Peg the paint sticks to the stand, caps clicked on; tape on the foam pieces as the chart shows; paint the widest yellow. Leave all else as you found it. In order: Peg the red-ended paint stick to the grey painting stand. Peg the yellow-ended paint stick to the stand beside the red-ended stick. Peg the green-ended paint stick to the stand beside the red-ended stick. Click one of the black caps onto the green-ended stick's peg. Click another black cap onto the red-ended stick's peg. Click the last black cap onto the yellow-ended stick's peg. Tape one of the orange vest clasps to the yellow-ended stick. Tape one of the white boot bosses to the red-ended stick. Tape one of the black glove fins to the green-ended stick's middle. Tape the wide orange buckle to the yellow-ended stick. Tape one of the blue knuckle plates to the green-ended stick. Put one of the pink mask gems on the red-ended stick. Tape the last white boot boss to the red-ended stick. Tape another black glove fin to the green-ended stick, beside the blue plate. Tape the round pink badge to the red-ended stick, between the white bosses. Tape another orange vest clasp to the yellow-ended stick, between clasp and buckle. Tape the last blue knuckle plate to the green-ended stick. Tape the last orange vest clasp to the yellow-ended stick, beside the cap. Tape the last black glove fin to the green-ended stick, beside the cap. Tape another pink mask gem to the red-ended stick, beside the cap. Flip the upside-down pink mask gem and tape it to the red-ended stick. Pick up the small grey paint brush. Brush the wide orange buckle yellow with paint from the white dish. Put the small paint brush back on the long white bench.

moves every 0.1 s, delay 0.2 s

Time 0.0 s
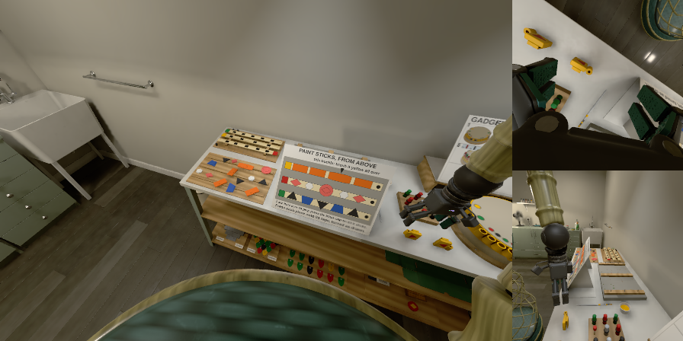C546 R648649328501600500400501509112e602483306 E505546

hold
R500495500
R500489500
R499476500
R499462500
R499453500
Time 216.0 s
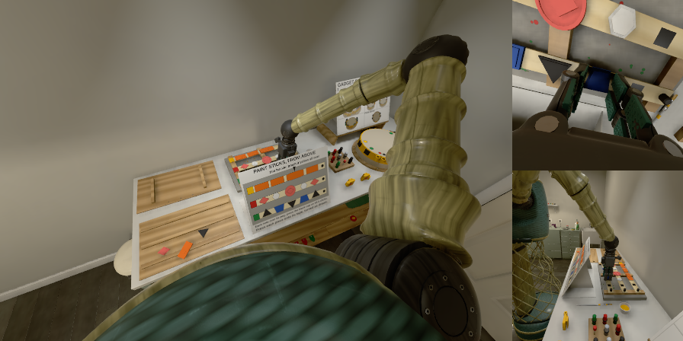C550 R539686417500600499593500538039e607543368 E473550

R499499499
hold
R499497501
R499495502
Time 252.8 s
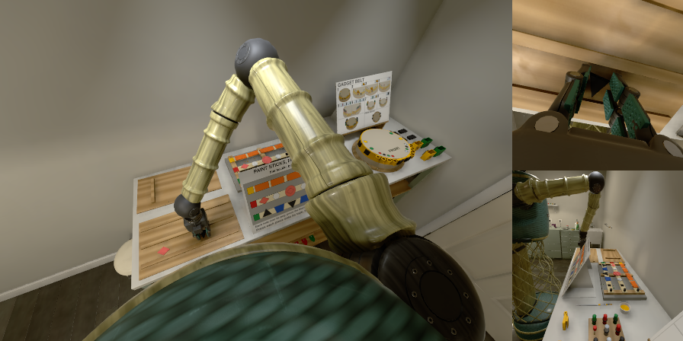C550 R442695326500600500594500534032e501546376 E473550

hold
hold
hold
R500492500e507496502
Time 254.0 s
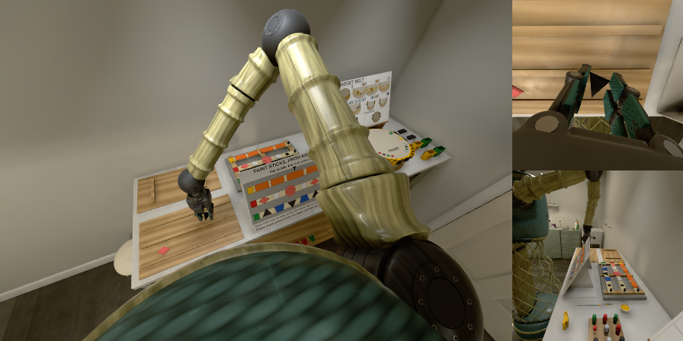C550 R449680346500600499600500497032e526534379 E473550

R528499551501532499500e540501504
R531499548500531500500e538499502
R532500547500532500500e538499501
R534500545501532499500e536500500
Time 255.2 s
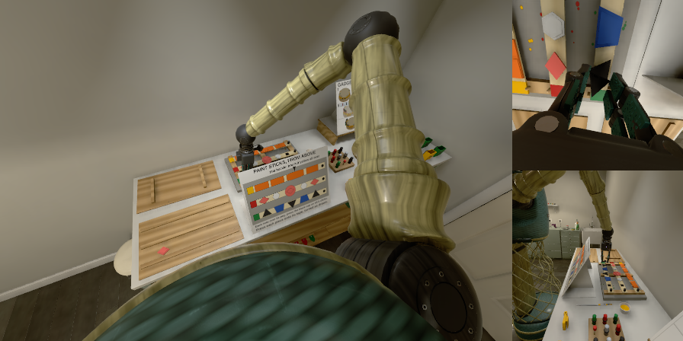C550 R494679403499600499510499400032e575535378 E473550

R551500524500532499500e533499490
R553499523500532500500e534498488
R555499520500532500500e534499487
R557499517500531499500e534499486
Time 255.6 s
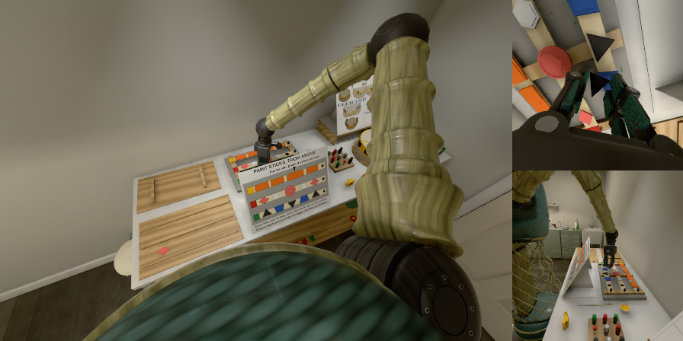C550 R515679414499600500463499407032e590535373 E473550

R558500515500531499500e533500485
R555501512501529499500e531501485
R551503509500526499500e527503487
R535508506500517499500e514504494
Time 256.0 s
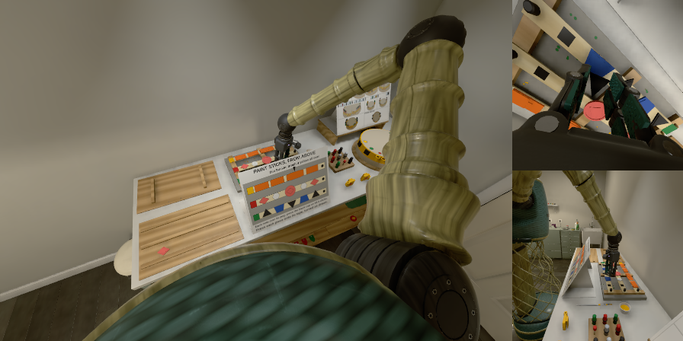C550 R537679421499600500429499430032e602535368 E473550

R517511503500509499500e503505500
R505508501e498503502
Re499501501
hold
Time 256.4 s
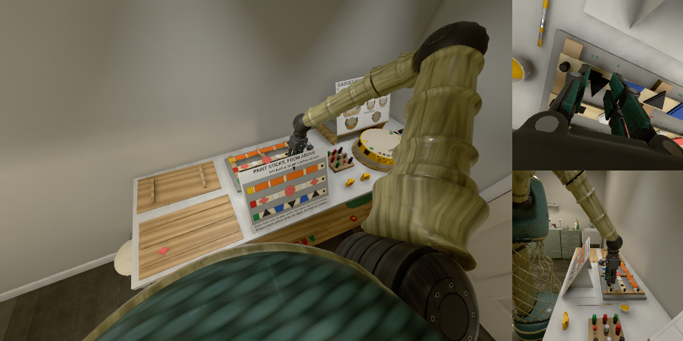C550 R553683424499600500412499453032e609537365 E473550

hold
R500505499
R500510500
R500511500
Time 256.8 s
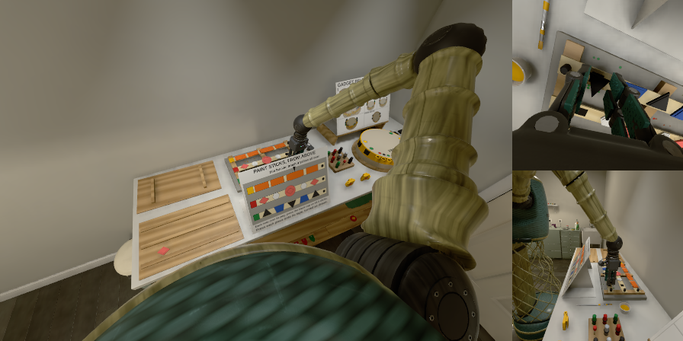C550 R553683424500600500412500453032e609537365 E473550

R499508500500500500521
R500504499
hold
hold
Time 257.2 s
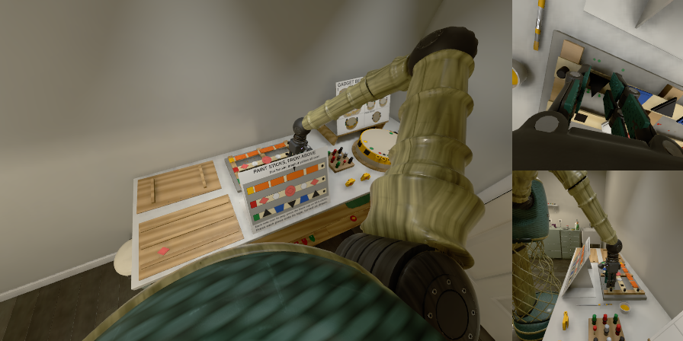C550 R553687424500600500412500452032e608539367 E473550

hold
R499497499
R499494499
R500493500
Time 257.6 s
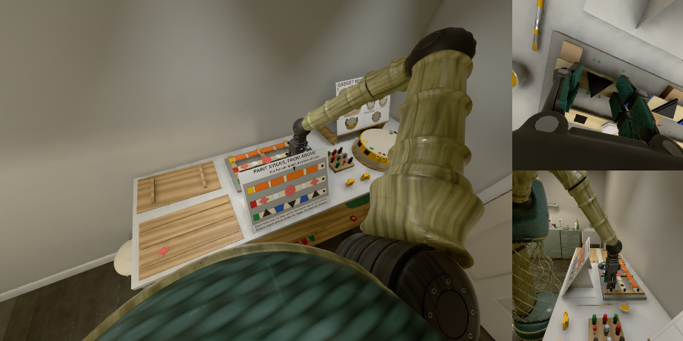C550 R553688424500600500412500452053e608539367 E473550

R500494500
R500496500
hold
R499499499
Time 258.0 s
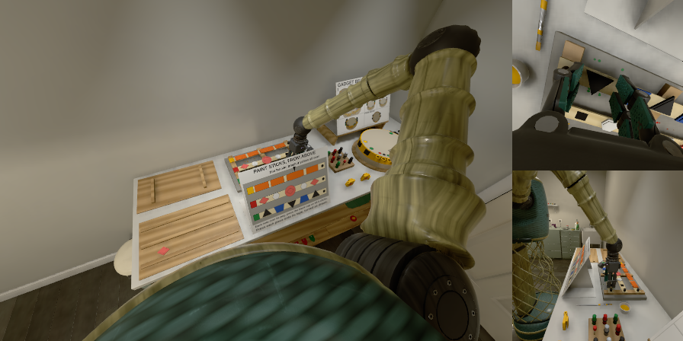C550 R554685424500600500412500452053e608538366 E473550

R499499499500500500461
hold
hold
hold
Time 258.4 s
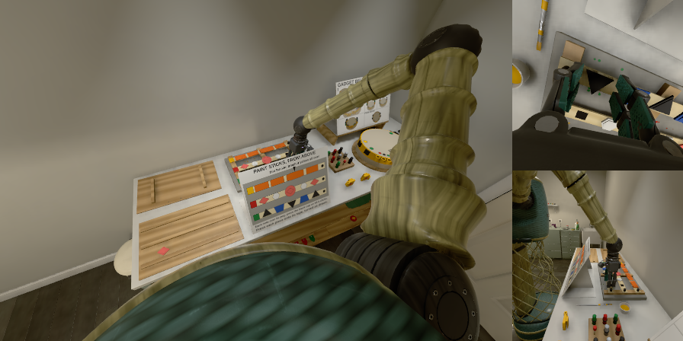C550 R554685424500600500412500452039e608538366 E473550

hold
R499502500
R499504499
R499505499e500504501
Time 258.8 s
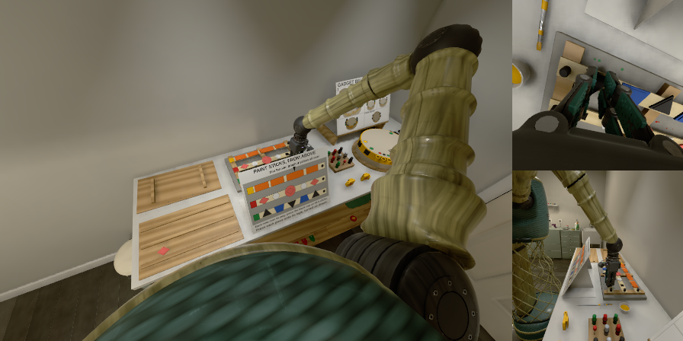C550 R554685424500600500412500453014e608538366 E473550

R500505499e500504501
Re500503501
hold
hold
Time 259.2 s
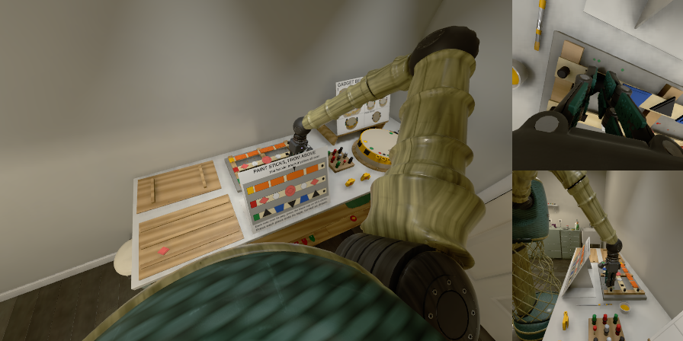C550 R553686424500600500412500452014e608539367 E473550

hold
R500496500
R498488500
R485481500500501500500e496488498
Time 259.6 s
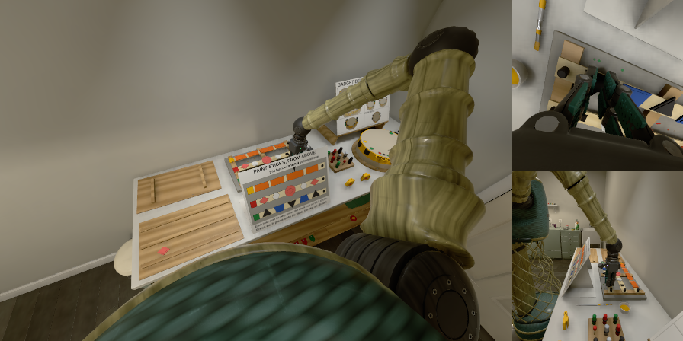C550 R553686424500600500412500452014e608538366 E473550

R469479499501502500540e484487504
R452486498500502499540e468488512
R441494497500502499540e456492518
R436499494500502500524e451495519
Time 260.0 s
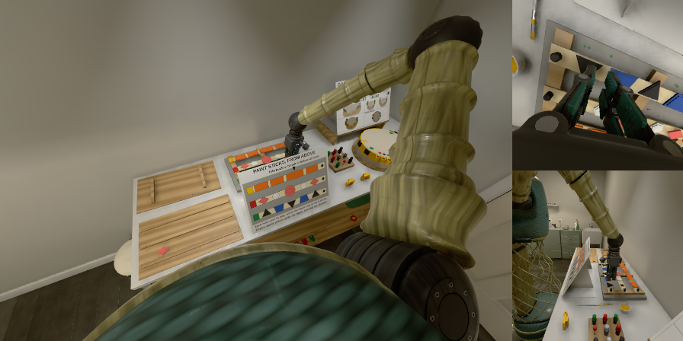C550 R541679424500600501411500454038e601533368 E473550

R437500490e451494516
R440500485500502501500e453494513
R440499481e452494511
R441500477500502500500e453493508
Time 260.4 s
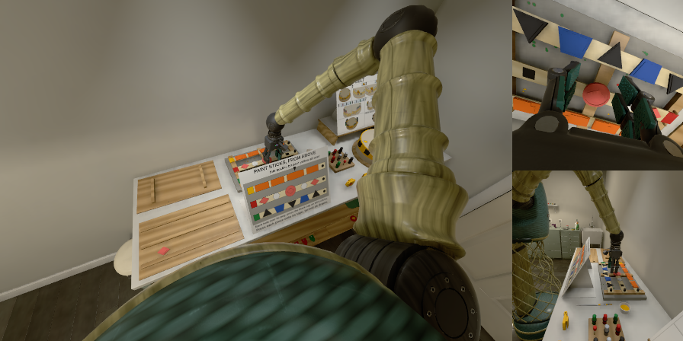C550 R515679420500600500410500457062e580531375 E473550

R442500474e452494506
R446500469500501500500e452492503
R448500465500501501500e452492501
R450500462500501501500e452492499
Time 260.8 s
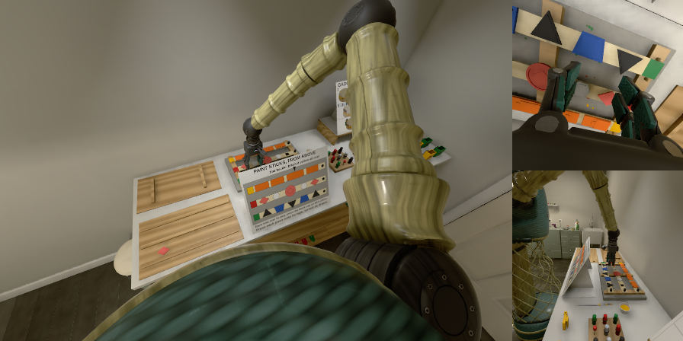C550 R494679411501600501409501459062e564529378 E473550

R453500460e452491496
R454500456e451491494
R457500454e451491491
R459500453e450491489
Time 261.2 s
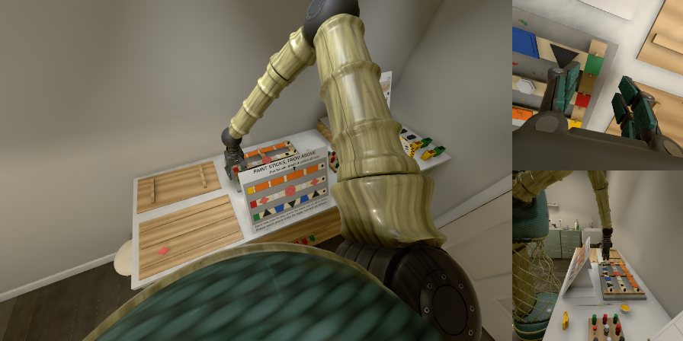C550 R470680392500600501408501460062e537523377 E473550

R460501452499501500500e450492487
R459500452e449493484
R459501452e449495482
R459500452e450496480
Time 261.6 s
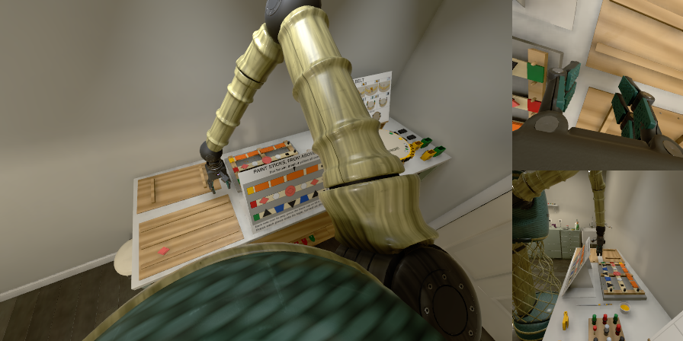C550 R453680371501600500408501461062e514520371 E473550

R460501452e451497478
R460501452500500501500e453498476
R459501452e455500475
R459500452e457501474
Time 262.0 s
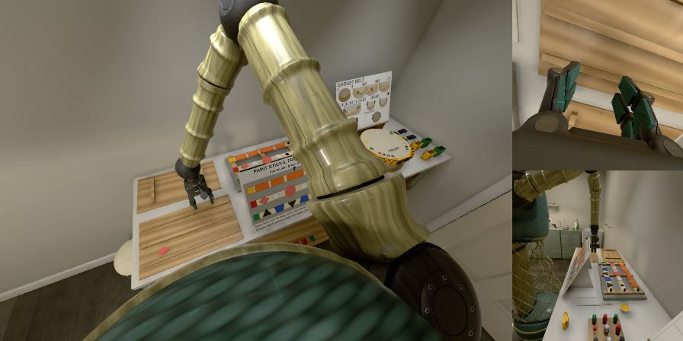C550 R437681354501600500408501461062e497518364 E473550

R459500451499501500500e457503473
R460501452e460504473
R460501452e462506473
R462501455e466506474
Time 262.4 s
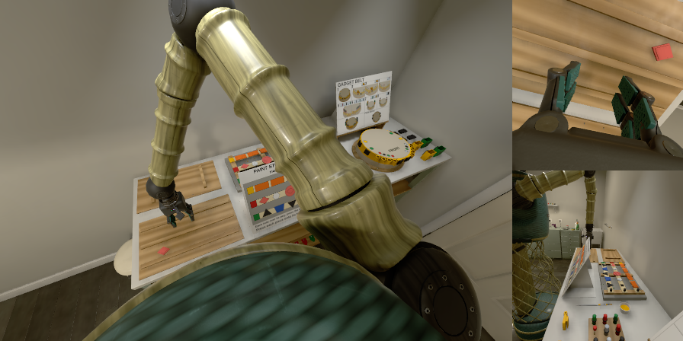C550 R420681333501600500408501462062e477518352 E473550

R466500459e475510483
R475500470e489515498
R484500482e498517507
R493501492e502509507
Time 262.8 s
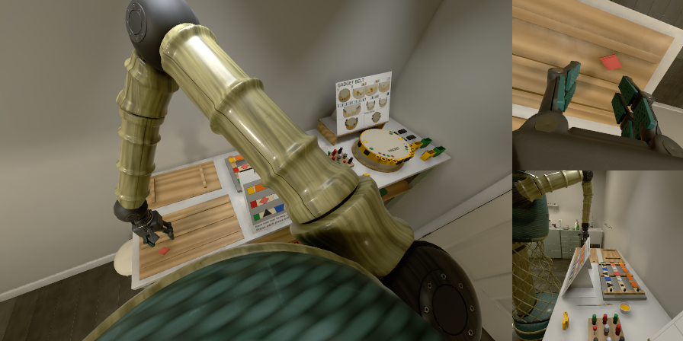C550 R404682314501600500408501462062e462523343 E473550

Re501503503
hold
hold
hold
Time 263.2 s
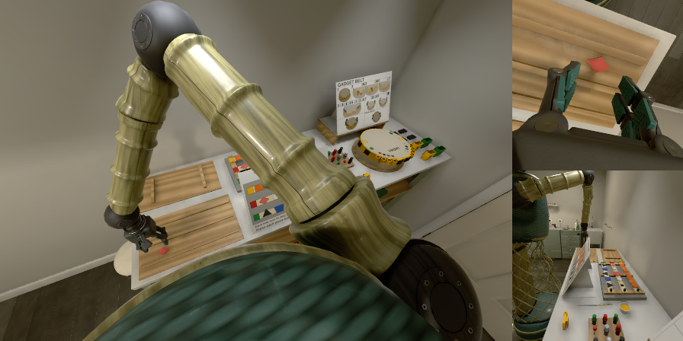C550 R401682311500600500408500462062e462526344 E473550

hold
R500500501
R500500501
hold
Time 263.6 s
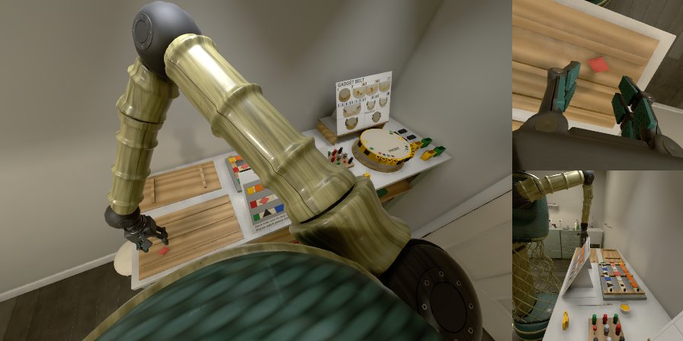C550 R402682311500600500408500462062e462526344 E473550

hold
R501505500500501500500e500506503
R502512499e501514508
R502522498500501500500e498524510
R502528498e498531512
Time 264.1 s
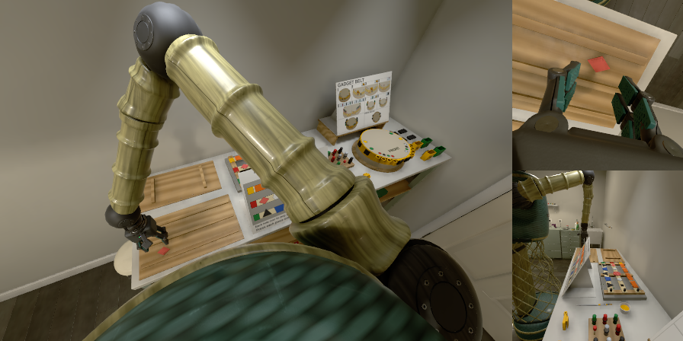C550 R402683312500600500407500462062e462527345 E473550

R502526498501501500500e501532514
R501518499e501524510
R500513499e497513502
R500511499
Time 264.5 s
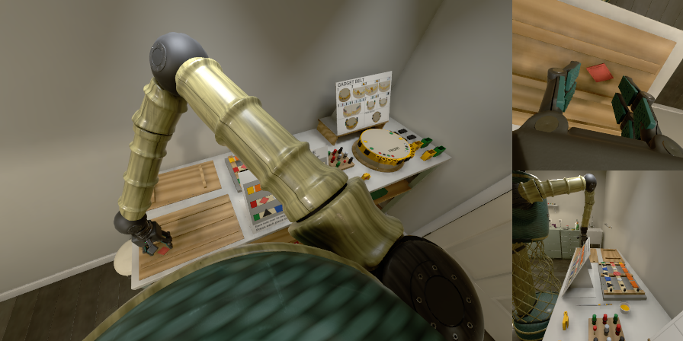C550 R403694310500600500407500464062e463541351 E473550

R500506499
hold
hold
R500500500500500500474
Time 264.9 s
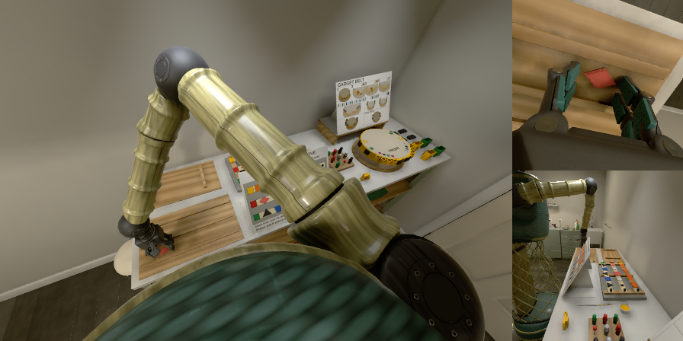C550 R403698310500600501407500464062e462543350 E473550

hold
hold
hold
hold
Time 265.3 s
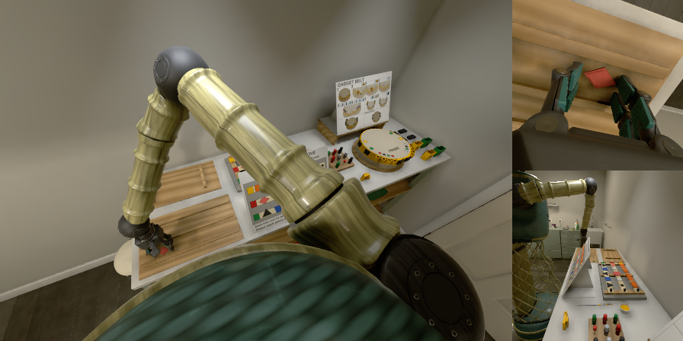C550 R402697310500600501407500464047e461543350 E473550

hold
R500500500
R500495500500500500497
R500490500
